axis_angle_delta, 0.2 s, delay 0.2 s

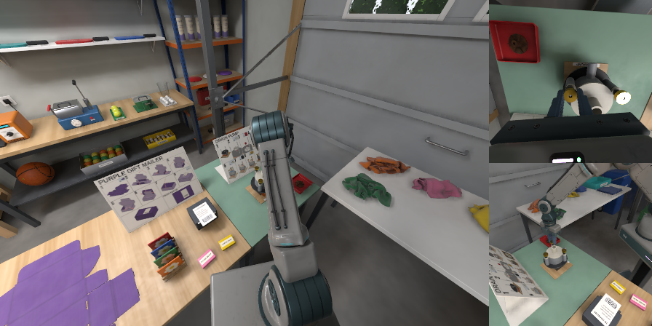R 611 -147 157, 1 0 -100, -59 80 -1, 24. Base. Camera 5 135 822, 72 -13 -68, -18 -98 0

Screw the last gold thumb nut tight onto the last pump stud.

position: 0.0 0.0 -0.2; rotation: 0.00 -0.01 -1.00 26.1; gripper: 1.4
base: 0.0 0.0 0.0
